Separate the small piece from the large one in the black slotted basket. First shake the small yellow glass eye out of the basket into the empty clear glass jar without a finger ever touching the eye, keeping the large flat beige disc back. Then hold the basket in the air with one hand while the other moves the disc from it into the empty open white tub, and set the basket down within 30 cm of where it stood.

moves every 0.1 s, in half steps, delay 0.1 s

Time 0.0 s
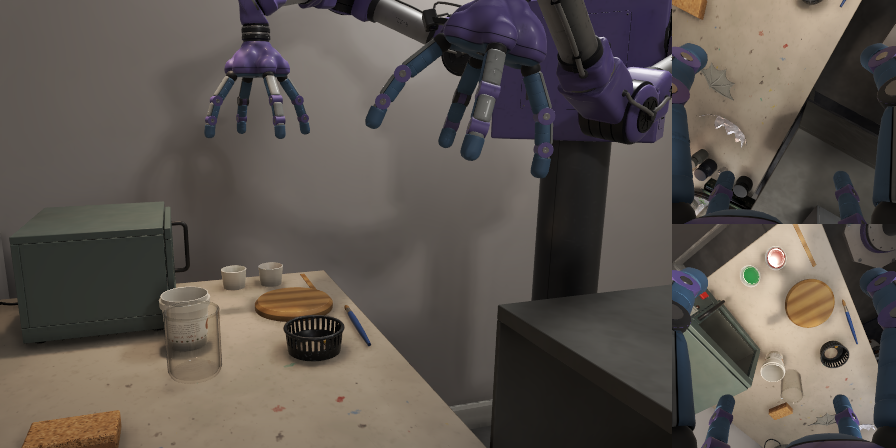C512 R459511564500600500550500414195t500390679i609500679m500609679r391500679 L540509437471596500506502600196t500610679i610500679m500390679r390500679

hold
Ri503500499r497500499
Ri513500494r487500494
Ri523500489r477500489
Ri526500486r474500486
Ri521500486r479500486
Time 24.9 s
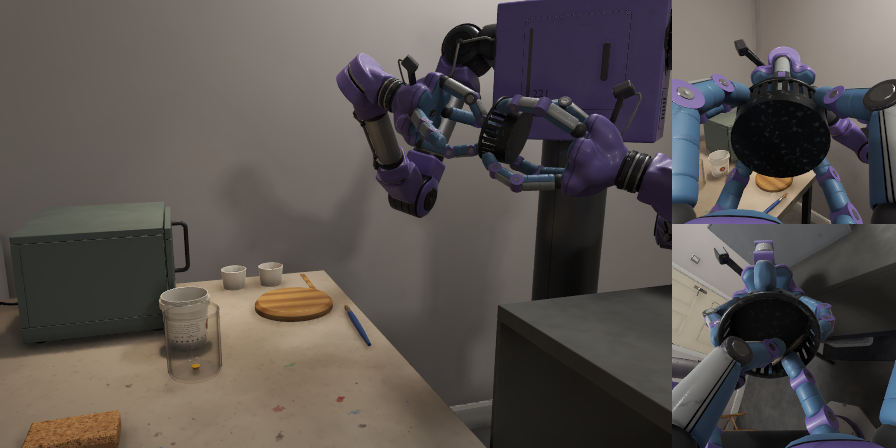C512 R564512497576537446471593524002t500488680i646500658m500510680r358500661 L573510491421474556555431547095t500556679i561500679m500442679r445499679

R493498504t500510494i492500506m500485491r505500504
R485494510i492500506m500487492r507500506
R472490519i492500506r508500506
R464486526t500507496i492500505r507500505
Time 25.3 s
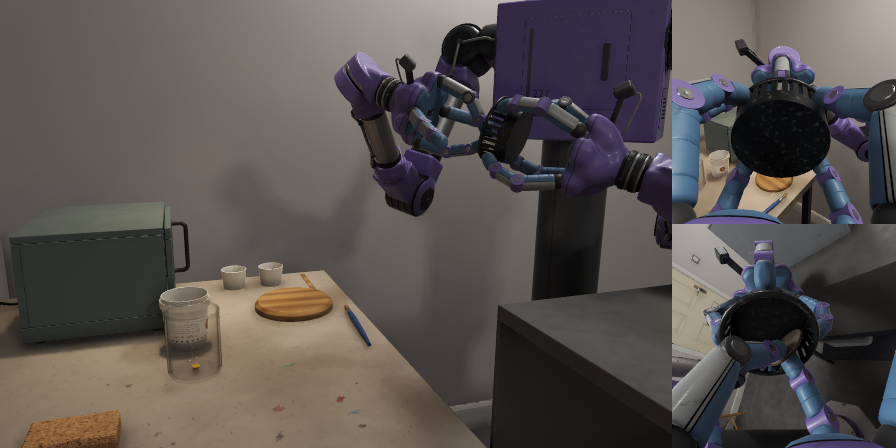C512 R563512498576537446471593524000t500491677i638500663m500508678r363500665 L573510491421474556555431547095t500556679i561500679m500442679r445500679

R456482532i492500505
R458482531i492500505r501500501
R472490519i492500504
Ri492500504r499500499
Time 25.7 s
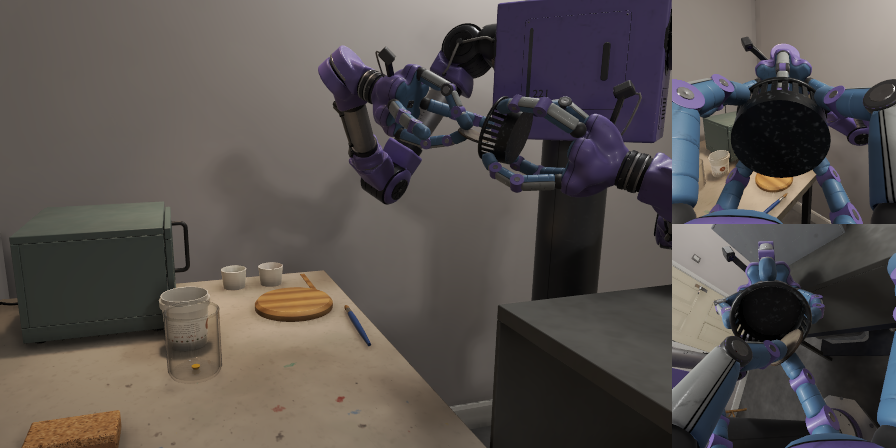C512 R554508504576538446471593524000t500491677i629500670m500508678r372500672 L573510491421474556555431547095t500556679i561500679m500442679r445500679

Ri493500504
hold
R497502499501500497500i496500503r503500502
R485508497501502488500i495500503r504500502
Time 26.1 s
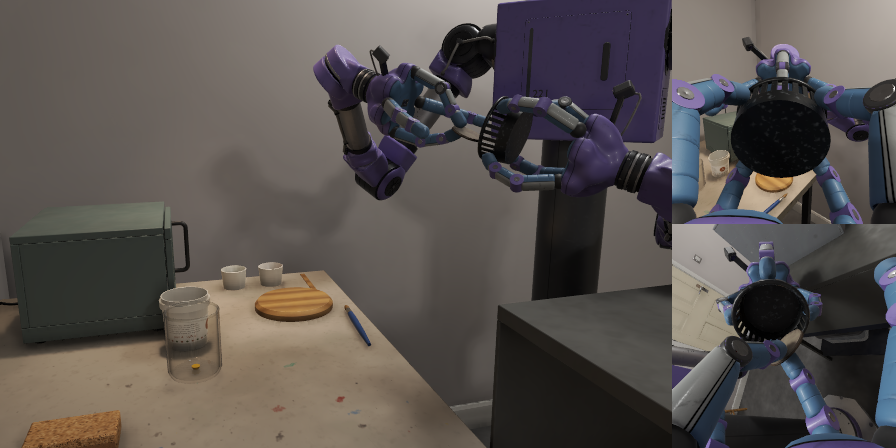C512 R553508505576537446471593524000t500491677i620500674m500508678r371500671 L573510491421474556555431547095t500556679i561500679m500442679r445500679

R467518493500508475500
R442528485498518458500
R421534479499526446500r504500502
R406538473498536440500
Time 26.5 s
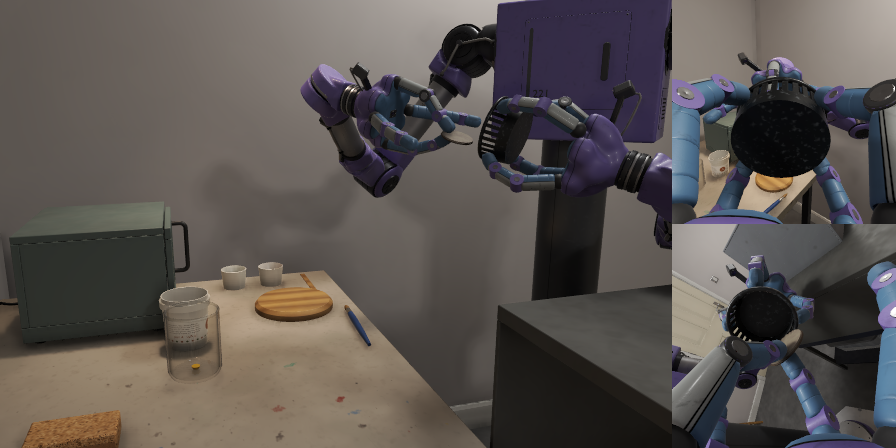C512 R546511503578523442490596525000t500491677i616500677m500508678r376500673 L573510491421474556555431547095t500556679i561500679m500442679r445500679

R400540469496544437500r505500502
R395540469496550437500
R395542472496554441500r503500501 L500500500
R397544476497556443500r504500501
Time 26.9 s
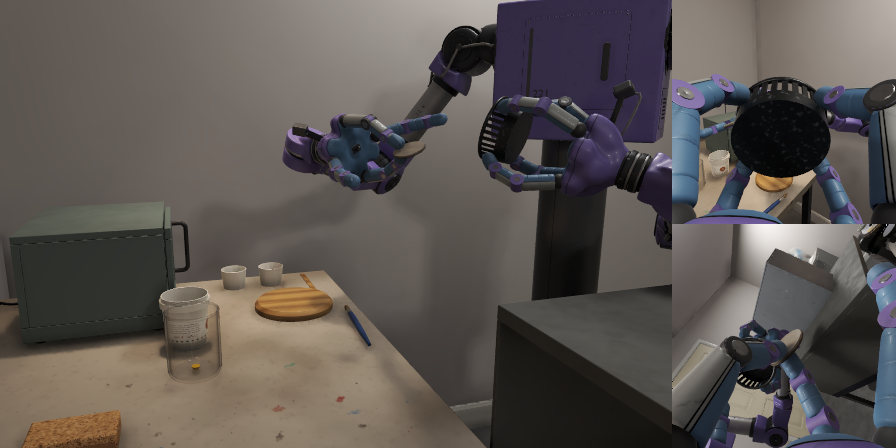C512 R524518496560490421540590519000t500491677i616500677m500508678r381500676 L573510491421474556555431547095t500556679i561500679m500442679r445500679

R397544480499556442500
R396544483500556444500
R398542486501554447500
R401542489503554451500
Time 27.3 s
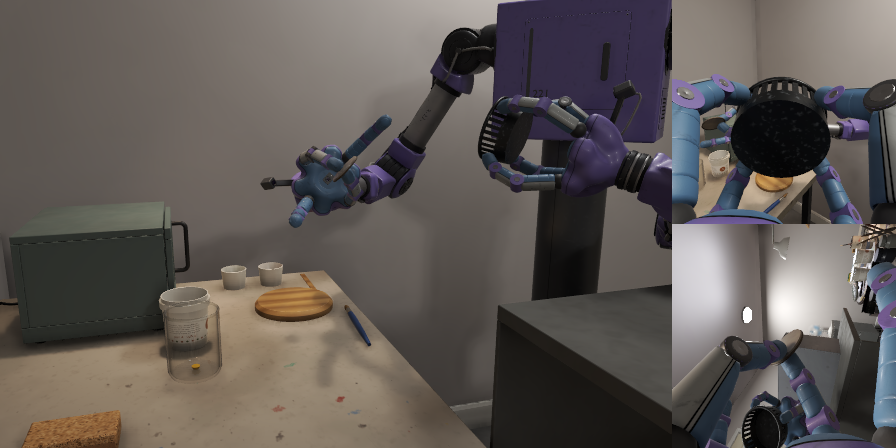C512 R500526491517472405576565494000t500491677i615500677m500508678r385500677 L573510491421474556555431547095t500556679i561500679m500442679r445500679

R404544490506554452500
R408546492508554455500
R413544494508550460500
R430534496508542468500
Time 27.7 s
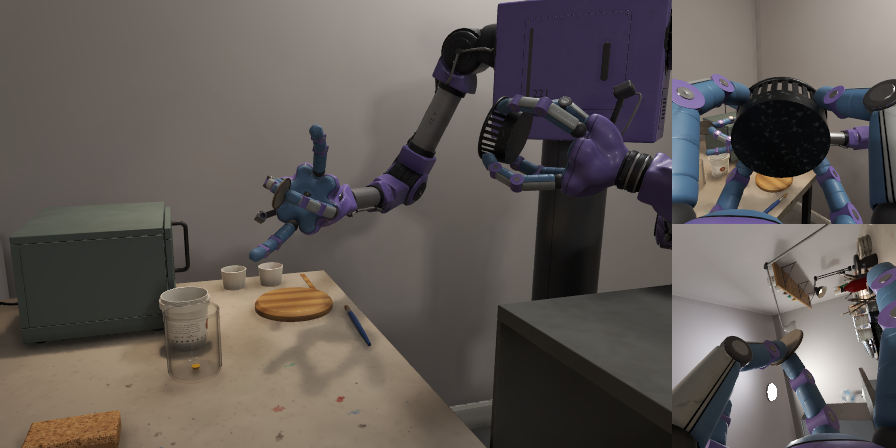C512 R477536489471478407586537465000t500491677i615500677m500508678r385500677 L573510491421474556555431547095t500556679i561500679m500442679r445500679

R447524499507534476500
R455520501508528480500
R454520502508528477500
R443526503509536470500
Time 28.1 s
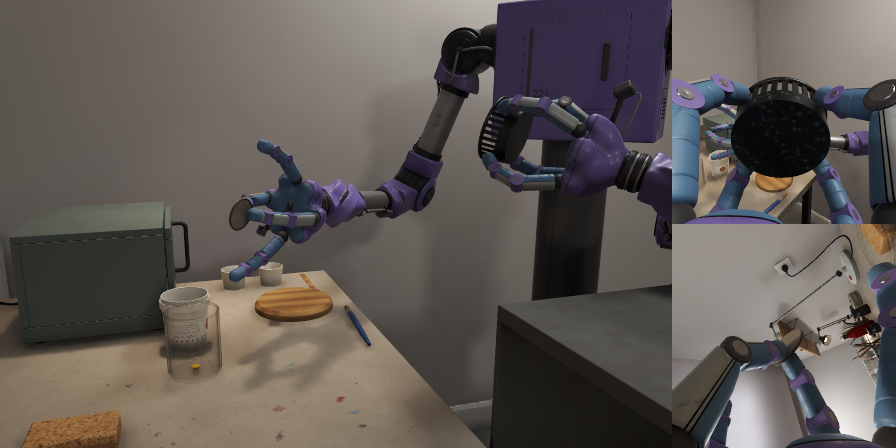C512 R463543490446492416581522445000t500491677i615500677m500508678r385500677 L573510491421474556555431547095t500556679i561500679m500442679r445500679

R435530505511542465500
R432532509513542461500
R438532510514540459500
R442532510515538456500
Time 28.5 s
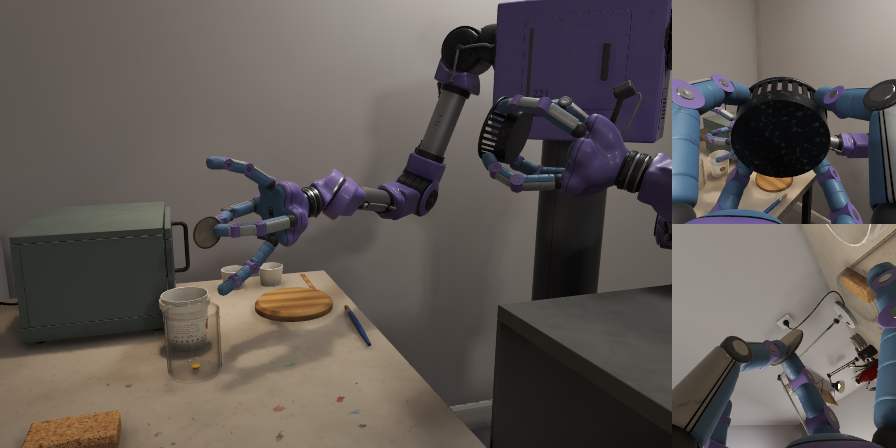C512 R449551492426514434567509426000t500491677i615500677m500508678r385500677 L573510491421474555555431547095t500556679i561500679m500442679r445500679

R447532508516534453500
R453534509518532449500
R460534510522528448500
R467532515524524447500
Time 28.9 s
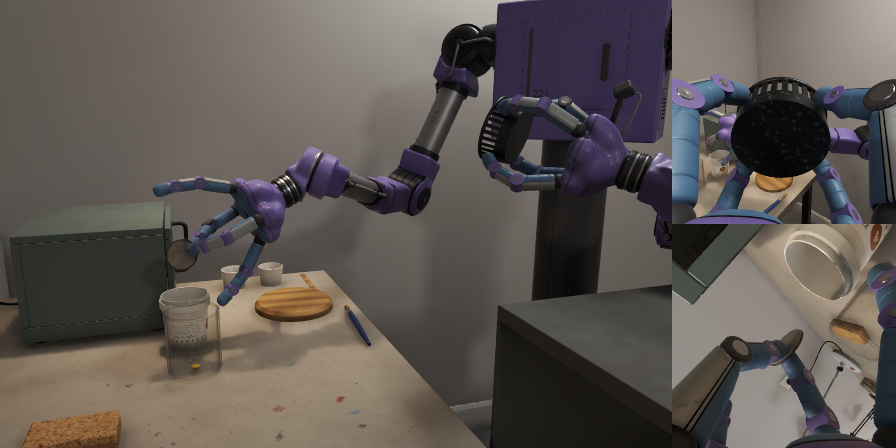C512 R437560495423547457548498412000t500491677i615500677m500508678r385500677 L573510491421474555555431547095t500556679i561500679m500442679r445500679

R474526519525520448500
R483516518523516458500
R490506515518510470500
hold
